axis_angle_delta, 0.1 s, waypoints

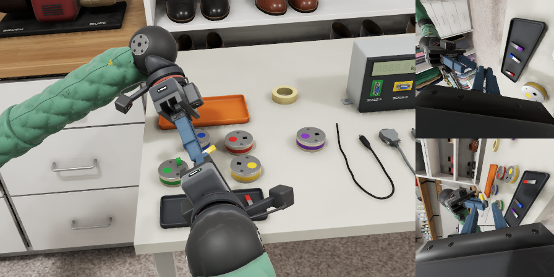R 500 536 140, -15 96 -25, 45 -16 -88, 31. L 473 596 126, 39 -72 -57, 17 66 -73, 7. Camera 552 13 585, -8 80 -59, 100 6 -5

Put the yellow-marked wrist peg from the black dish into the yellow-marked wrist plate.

right position: -2.9 -1.1 1.8; rotation: 0.90 0.25 0.35 8.7
left position: -2.5 -0.2 2.0; rotation: -0.81 -0.10 -0.57 8.7; gripper: 0.0
